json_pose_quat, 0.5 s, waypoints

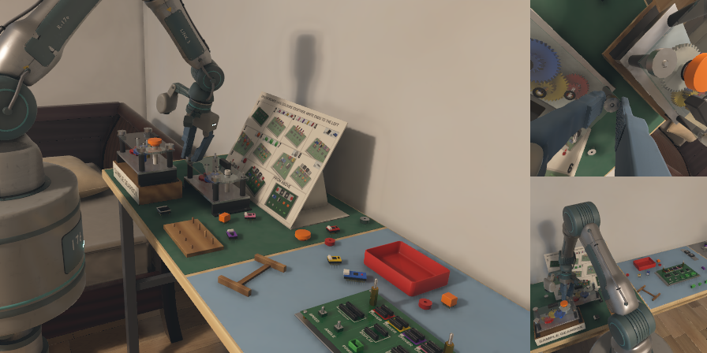R 390 374 906, -22 16 -96, -79 55 27, 22. Base. Camera 467 -1031 1363, 10 93 -35, 99 -9 5
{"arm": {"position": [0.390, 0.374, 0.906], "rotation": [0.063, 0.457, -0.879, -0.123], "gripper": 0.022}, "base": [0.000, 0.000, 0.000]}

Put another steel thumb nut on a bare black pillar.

{"arm": {"position": [0.400, 0.378, 0.904], "rotation": [-0.003, -0.044, -0.990, -0.137], "gripper": 0.016}}
